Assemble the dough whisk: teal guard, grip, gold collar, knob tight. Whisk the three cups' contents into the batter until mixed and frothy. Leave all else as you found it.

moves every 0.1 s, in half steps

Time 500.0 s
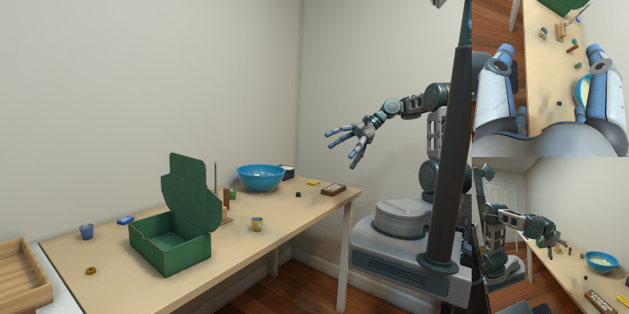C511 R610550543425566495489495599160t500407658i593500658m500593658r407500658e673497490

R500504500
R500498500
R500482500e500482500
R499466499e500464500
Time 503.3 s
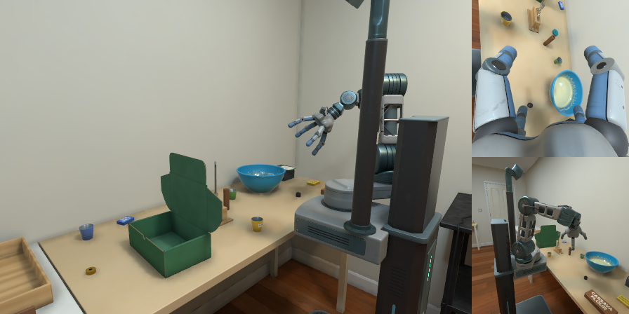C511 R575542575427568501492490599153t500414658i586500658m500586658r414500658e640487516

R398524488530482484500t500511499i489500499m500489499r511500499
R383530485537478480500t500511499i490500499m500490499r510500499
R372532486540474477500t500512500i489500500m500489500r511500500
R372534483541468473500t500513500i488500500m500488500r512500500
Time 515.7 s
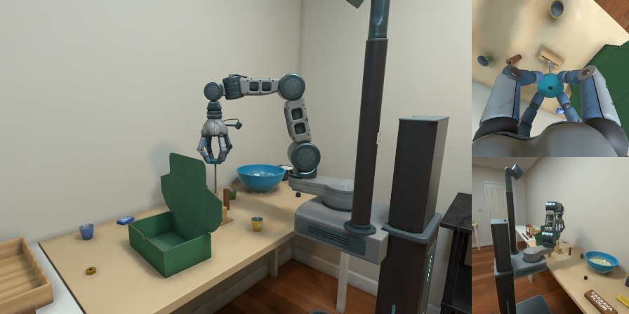C511 R479555523501600500415501447042t500470656i530500656m500531657r469500657e550487521

hold
R500506500
R500510500
R499512501
R497512503
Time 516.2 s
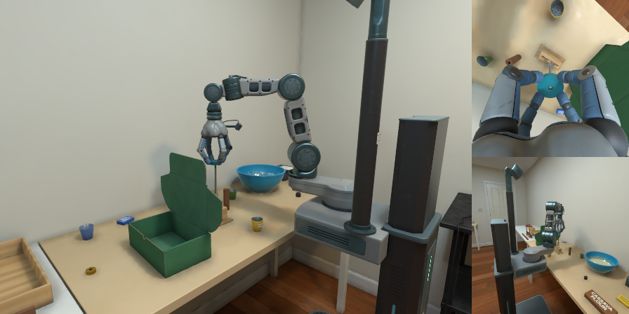C511 R478556523501600500415501447042t500470656i530500656m500531657r469500657e550487521

R497520503
R499530501
R500550500500500500500
R499570501
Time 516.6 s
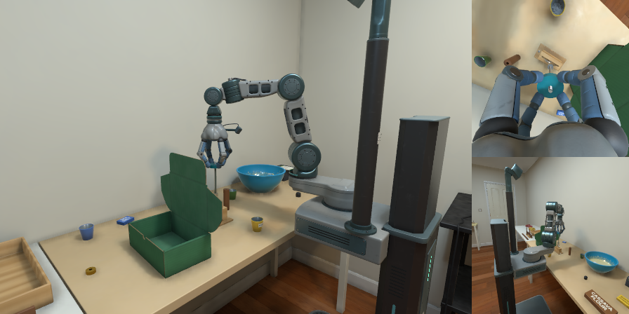C511 R478561523500600500416500447042t500470656i530500656m500531657r469500656e549488521

R500564500i482500492m500481492r519500492
R503562500
R500560500
R500554500
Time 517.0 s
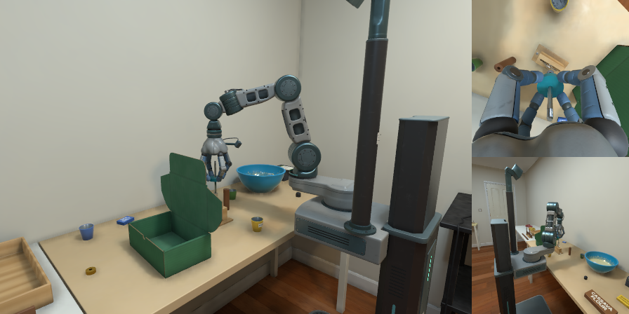C511 R478574523501600500416501447042t500470656i530500656m500531656r469500656e546488522

R500540500
R500528500t500509497i486500495m500486495r514500495
R500514500t500503499i495500498m500495498r505500498
Rt500499500i501500500m500501500r499500500
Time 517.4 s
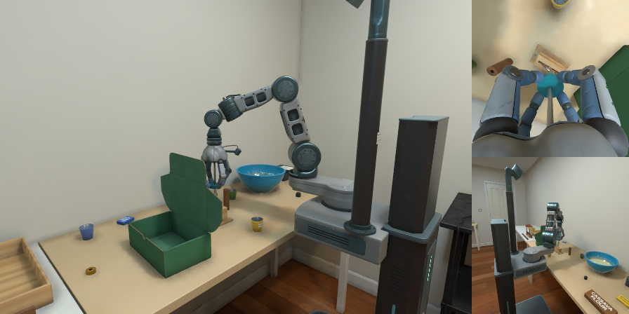C511 R478580523500600500416500446043t500469657i531500656m500531657r469500657e545489522

Rt500497500i503500500m500503500r497500500
Rt500495500i505500500m500505500r495500500
Rt500490500i510500500m500509500r491500500
Rt500492501i508500501
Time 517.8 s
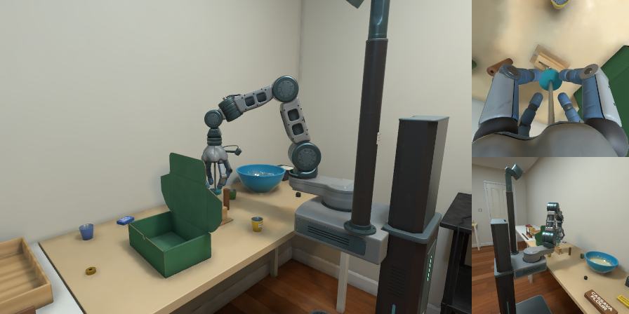C511 R478580523500600500416500447055t500463657i536500657m500537657r463500657e545489522

hold
hold
hold
R500474500m500500501r500500501
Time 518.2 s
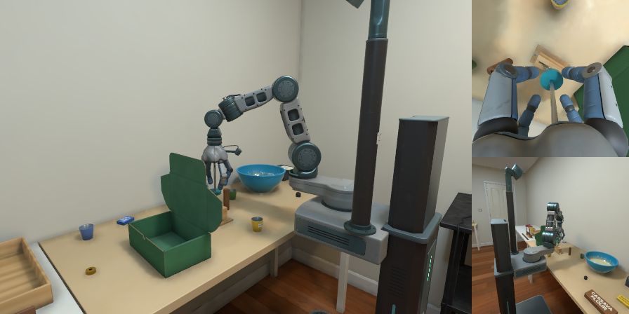C511 R478580523500600500416500447065t500458658i541500657m500542657r458500657e545489522

R500442500
R500412500
R501398501t500506500i495500500m500495500r505500500
R500392503499502499500m500494500r506500500
